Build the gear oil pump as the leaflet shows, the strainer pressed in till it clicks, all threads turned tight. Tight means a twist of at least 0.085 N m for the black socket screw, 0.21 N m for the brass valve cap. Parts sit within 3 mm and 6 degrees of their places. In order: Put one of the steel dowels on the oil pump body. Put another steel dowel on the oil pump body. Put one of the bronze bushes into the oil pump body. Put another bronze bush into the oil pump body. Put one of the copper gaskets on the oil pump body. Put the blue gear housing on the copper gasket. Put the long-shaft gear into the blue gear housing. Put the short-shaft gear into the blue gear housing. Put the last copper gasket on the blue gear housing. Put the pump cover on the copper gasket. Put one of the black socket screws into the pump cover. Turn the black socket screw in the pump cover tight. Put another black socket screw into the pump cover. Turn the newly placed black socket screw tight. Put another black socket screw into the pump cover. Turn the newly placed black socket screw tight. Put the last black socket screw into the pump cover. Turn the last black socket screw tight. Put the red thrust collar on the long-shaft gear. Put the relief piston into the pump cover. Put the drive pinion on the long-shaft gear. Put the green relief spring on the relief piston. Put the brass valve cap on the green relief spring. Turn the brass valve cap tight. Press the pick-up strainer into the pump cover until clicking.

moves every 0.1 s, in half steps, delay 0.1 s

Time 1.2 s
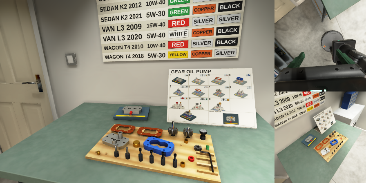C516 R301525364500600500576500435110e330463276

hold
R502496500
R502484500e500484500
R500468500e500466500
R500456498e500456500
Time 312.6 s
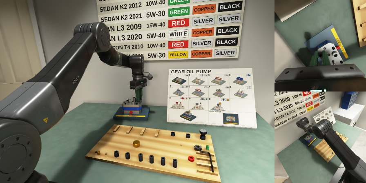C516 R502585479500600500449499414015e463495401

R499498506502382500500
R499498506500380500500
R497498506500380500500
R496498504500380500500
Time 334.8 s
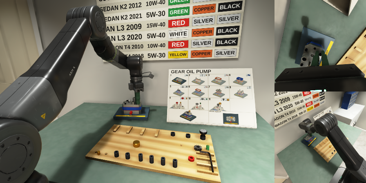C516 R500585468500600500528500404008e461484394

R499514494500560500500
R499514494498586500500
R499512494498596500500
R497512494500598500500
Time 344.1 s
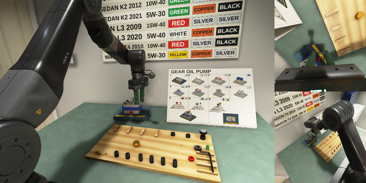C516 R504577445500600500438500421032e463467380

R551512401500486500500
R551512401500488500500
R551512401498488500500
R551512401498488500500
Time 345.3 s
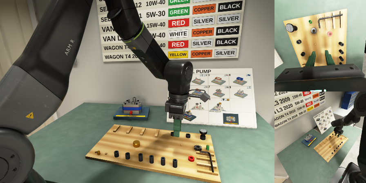C516 R538586382499600501463500407032e484458353

R528552441498492500500
R513562471
R503554490
R498536496
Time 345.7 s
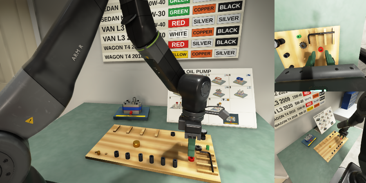C516 R545597369499600500469500405032e494463351

R498516498500500498500
hold
hold
hold
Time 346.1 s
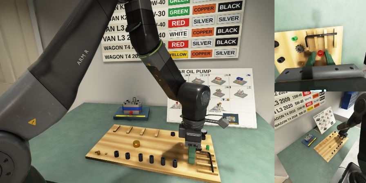C516 R545602368500600500469500405032e497466353

hold
R496498500
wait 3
R498500498500498500468
hold
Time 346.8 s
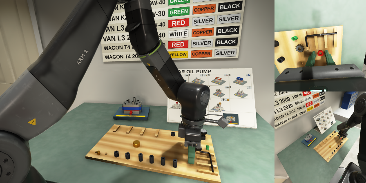C516 R545602368500600500469500405032e497466353

hold
R498498498
hold
hold
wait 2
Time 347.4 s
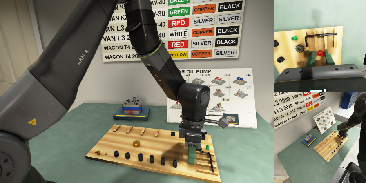C516 R545602368500600500469500405022e497466353

hold
R498476500
R493450505
R483432526
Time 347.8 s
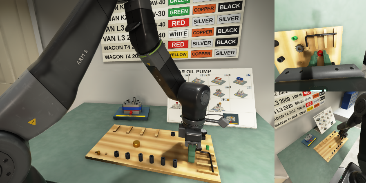C516 R545601368500600500469500405019e496465352

R470432551500498500500
R458448574500496500500
R448468589500496500500
R446478595500496500500
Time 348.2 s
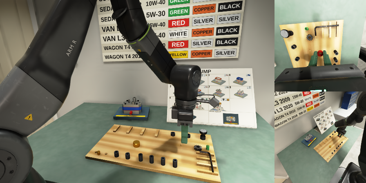C516 R539587378500600500471500404019e486458352

R446478595
R446478593502496500500
R446478593502496502500
R448478595502496502500
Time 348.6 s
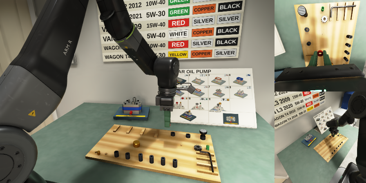C516 R528583399500600500473500404019e477458360

R448478595500496500500
R446478593500496500500
R446478593502496500500
R446478593502496500500
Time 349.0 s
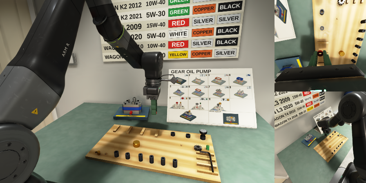C516 R517578420500600499476499403019e469460368

R446478595500496500500
R448478595500496500500
R448478595502496500500
R446478593502496500500
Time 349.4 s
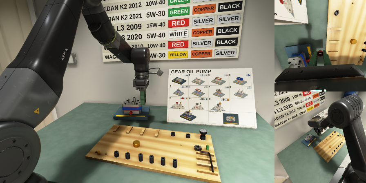C516 R506574441500600499479499402019e463465376

R446478593502496500500
R448480593500496500500
R450484591500496500500
R455510580502496500500
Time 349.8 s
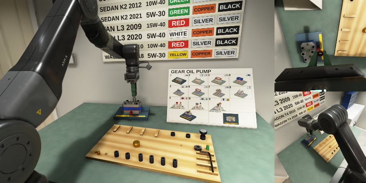C516 R494569462500600499482499402019e457472386

R465538561
R480548534
R493540511
R498522498
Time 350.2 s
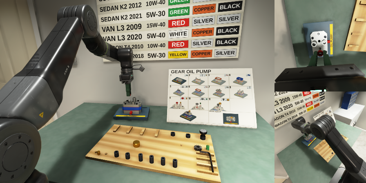C516 R487575476500600500484500401019e454483395

R500506496
hold
hold
hold
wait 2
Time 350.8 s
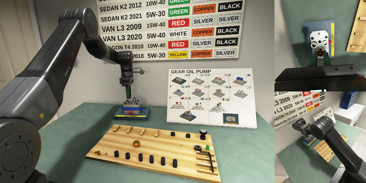C516 R487578476500600500484500401019e454484396

R500498496
hold
R500498498
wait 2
R500506498
R498514498
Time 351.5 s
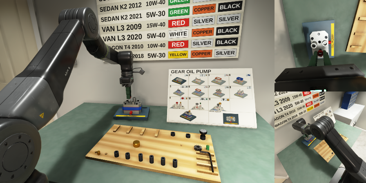C516 R487579476500600500484500401019e454484396

R498520498
R498522498
R500522498
R500518498
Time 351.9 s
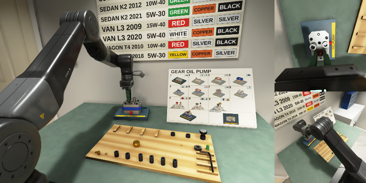C516 R487583476500600500484500401019e454486397

R500510498
hold
hold
R500500498498500500510
hold
